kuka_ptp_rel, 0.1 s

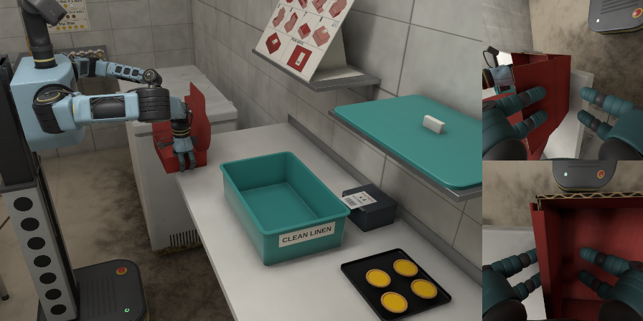R joints 97 25 -118 99 91 -68 -19, 442 -93 851, 0 -7 -100, -3 100 -7, 42, tips 19 -29 113, 19 29 113, -19 29 113, -19 -28 113. L joints 46 72 -60 113 -67 58 116, 418 168 924, 2 -71 -71, -2 71 -71, 41, tips 19 29 113, 19 -29 113, -19 -28 113, -19 29 113. Torso joints 697. Base. Camera 209 -1389 1602, 29 83 -48, 94 -34 -1

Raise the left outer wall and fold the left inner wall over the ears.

R: GRIP(46.1)
R: SET_index({index_x 0.0, index_y -1.3, index_z -0.4})
L: PTP_REL {A1 0.73, A2 -1.76, A3 -0.68, A4 0.03, A5 -2.00, A6 0.09, A7 2.13}
L: GRIP(41.0)
